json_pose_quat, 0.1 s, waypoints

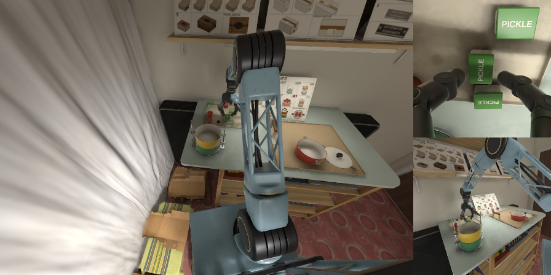R 783 -108 64, -1 0 -100, -23 -97 0, 44, tips 0 -35 176, 30 125 157, 0 32 178, -30 124 158. Base. Camera 18 189 696, 66 -12 -74, -18 -98 0
{"arm": {"position": [0.783, -0.108, 0.064], "rotation": [0.002, 0.994, -0.113, -0.004], "gripper": 0.044, "thumb": [0.000, -0.035, 0.176], "index": [0.030, 0.125, 0.157], "middle": [0.000, 0.032, 0.178], "ring": [-0.030, 0.124, 0.158]}, "base": [0.000, 0.000, 0.000]}

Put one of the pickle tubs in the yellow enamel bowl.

{"arm": {"position": [0.784, -0.108, 0.045], "rotation": [0.000, 0.994, -0.110, 0.000], "index": [0.030, 0.124, 0.156], "ring": [-0.030, 0.126, 0.156]}, "base": [0.000, 0.000, -0.001]}
